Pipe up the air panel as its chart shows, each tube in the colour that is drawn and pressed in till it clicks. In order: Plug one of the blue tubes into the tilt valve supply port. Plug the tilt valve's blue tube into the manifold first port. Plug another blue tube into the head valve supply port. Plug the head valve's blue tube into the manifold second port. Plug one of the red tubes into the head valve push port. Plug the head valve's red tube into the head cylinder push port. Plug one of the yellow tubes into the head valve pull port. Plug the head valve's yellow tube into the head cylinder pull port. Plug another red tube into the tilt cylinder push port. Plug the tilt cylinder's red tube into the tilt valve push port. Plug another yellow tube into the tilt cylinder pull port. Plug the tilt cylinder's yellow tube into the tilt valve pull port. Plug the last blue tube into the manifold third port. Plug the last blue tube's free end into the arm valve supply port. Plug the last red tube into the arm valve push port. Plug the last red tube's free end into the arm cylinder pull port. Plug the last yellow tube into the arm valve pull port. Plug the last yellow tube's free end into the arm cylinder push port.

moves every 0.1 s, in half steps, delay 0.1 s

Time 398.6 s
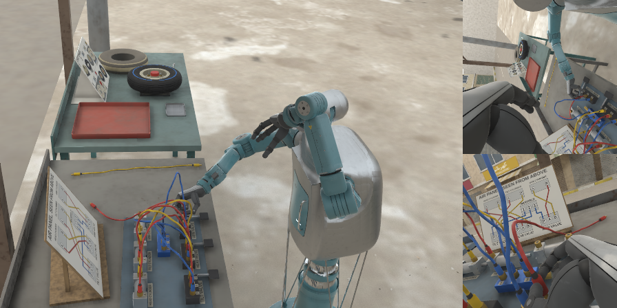C530 R477810669496548412400500505001t519535606i519558608m507545563e537788775 L536693600443581486515494401096t515512623i521394624m504394625e590711560

R498508500491498515500
R500510498489498516500
R500508498491498517500
R500506498494500511500
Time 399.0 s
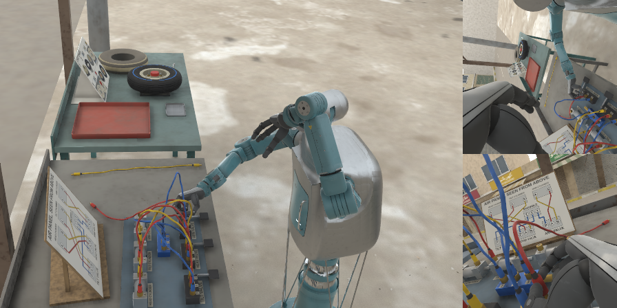C530 R477811669493543410400492504001t519535606i519558608m507545563e541793774 L536693600443581486515494401096t515512623i521394624m504394625e590711560

hold
hold
hold
hold
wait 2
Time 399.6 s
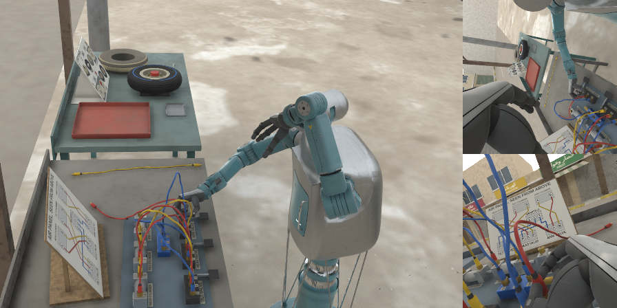C530 R477812669491540409401488504001t519535606i519558608m507545563e543796773 L536693600443581486515494401096t515512623i521394624m504394625e590711560

R502502500
R502504498
R500506500
R500508500
R500508500
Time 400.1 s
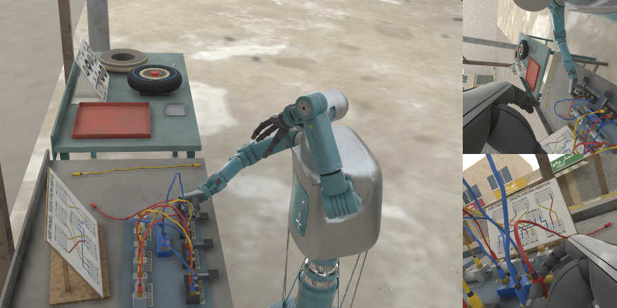C530 R477813669491540409401488504001t519535606i519558608m507545563e543797773 L536693600443581486515494401096t515512623i521394624m504394625e590711560

R500506500
hold
Rt500510495i501490494
Rt500512494i501488493
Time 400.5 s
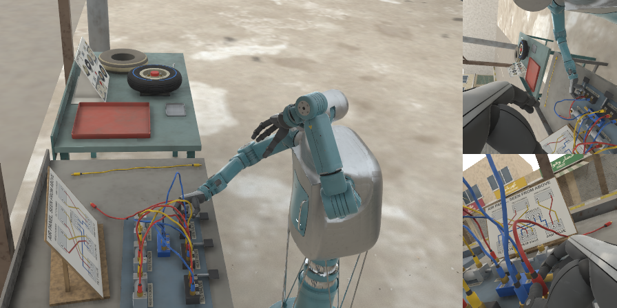C530 R477813669491540409401488504001t519535606i519558608m507545563e544797773 L536693600443581486515494401096t515512623i521394624m504394625e590711560

Rt501514493i503487492
Rt501516492i503485491
Rt501517491i503484490
Rt501518490i504483489
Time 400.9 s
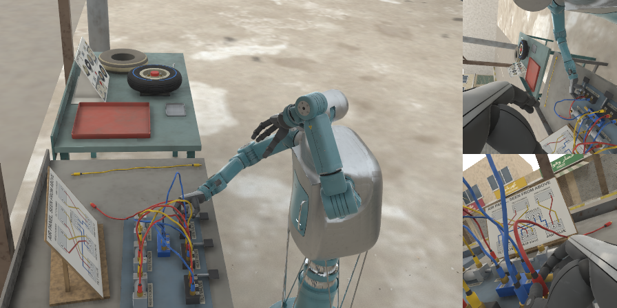C530 R477813669491540409401488504001t519535606i518558608m507545563e544797773 L536693600443581486515494401096t515512623i521394624m504394625e590711560

R502504502502500502500
R501506504501500504500
R501510504501500504500
R501514504501500506500
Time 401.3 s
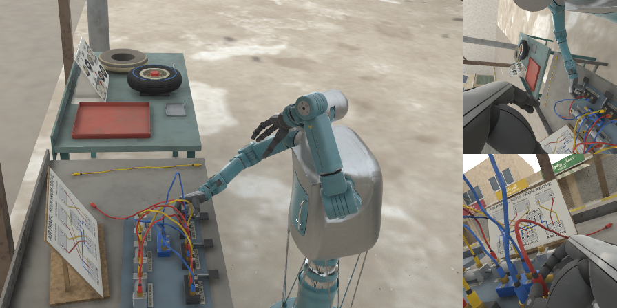C530 R477813669491540409401485504001t519535606i518558608m507545563e544798773 L536693600443581486515494401096t515512623i521394624m504394625e590711560

R501518504501500506500
R502518502500500508500
R504522503500500508500
R504526503501500506500
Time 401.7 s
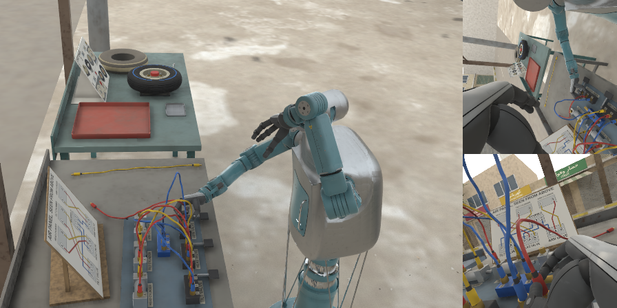C530 R478814669489539409402479503001t519535606i518558608m507545563e546801772 L536693600443581486515494401096t515512623i521394624m504394625e590711560

R504530503502502502500
R502532502502502500500
R502532502
hold
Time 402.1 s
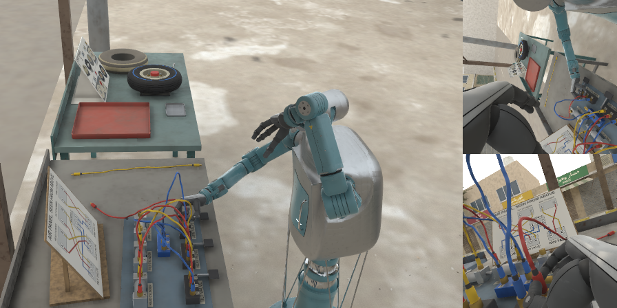C530 R478816669487539409403476504000t521536606i518558608m507545563e549803771 L537693600443581486515494401096t515512623i521394624m504394625e590711560

hold
hold
hold
R502510500t499510494i502489494
R500502500t500502499i501498499
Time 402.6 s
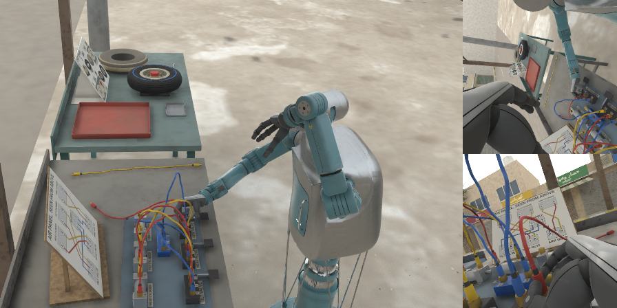C530 R477816669487539409403476504000t521537606i518559608m507545563e549804771 L536693600443581486515494401096t515512623i521394624m504394625e590711560

R500502500t500499500i500501500
R502500502502500498500t500499500i500501500
R504486521504500499500t500498500i500501500
R505470540508500500500t500497501i500501500e486452550
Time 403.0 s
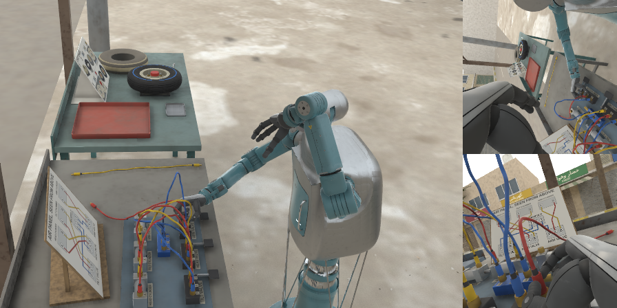C530 R477816669487540409403477504003t522535606i518561608m507545563e548802771 L536693600443581486515494401096t515512623i521394624m504394625e590711560

R503454547523498498500t498493500i499506499m500499503e464414560
R497448544537498497500t497494500m500499506e451386554
R492454531546500495500m500500506
R491460517548500495500t498498500m499500506
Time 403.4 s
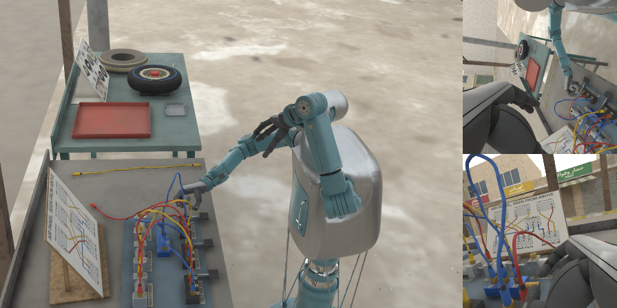C530 R478808678488554417403477500010t520529606i517565607m507544566e542787782 L536693601443581486515494401096t515512623i521394624m504394625e590711560

R488464508550498495500m499500506
R484464507550496495500t499499500
R480464510550496495500
R477462512549496497500
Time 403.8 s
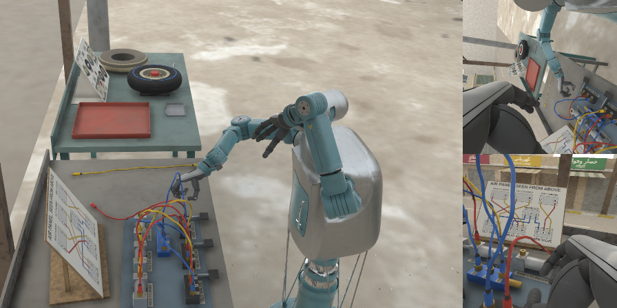C530 R475801682490580441402482492013t518527606i517567607m506544573e532767781 L536693600443581486515494401096t515512623i521394624m504394625e590711560

R471460515549496497500e467428459
R468460518547496499500e472432456
R468460520543496500500m500500501
R467466522539496499500
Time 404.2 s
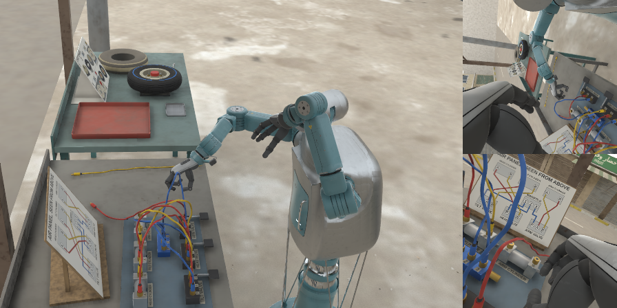C530 R469794687493596472402488483013t518527606i517567607m506544574e525753772 L536693600443581486515494401096t515512623i521394624m504394625e590711560

R470470521533496498500
R476476518527496499500
R486486509
R495496503504498501500
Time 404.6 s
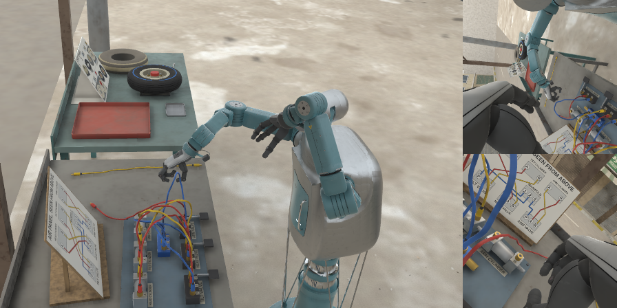C530 R463787692494600496403493478013t518527606i517567607m506543574e522745765 L536693600443581486515494401096t515512623i521394624m504394625e590711560

hold
hold
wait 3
R500502498
hold
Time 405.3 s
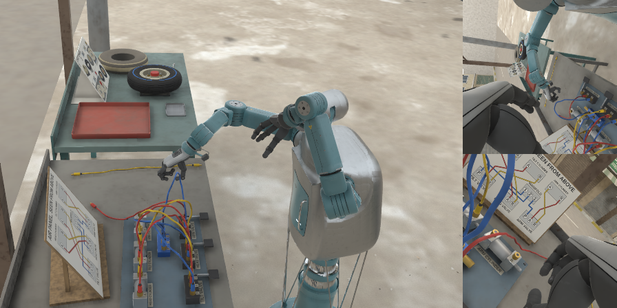C530 R463787692494600498403493477013t518527606i517567607m506543574e522744765 L536693600443581486515494401096t515512623i521394624m504394625e590711560

hold
hold
B504499500
B514499499
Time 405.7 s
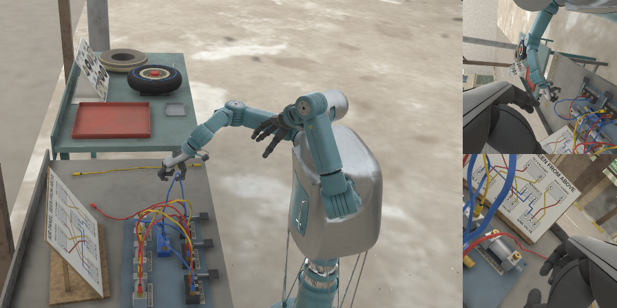C530 R463787692494600498403493477013t518527606i517567607m506543574e522745765 L536693600443581486515494401096t515512623i521394624m504394625e590711560

R496502501 B528500498
B542500497
B551499496
B556499496
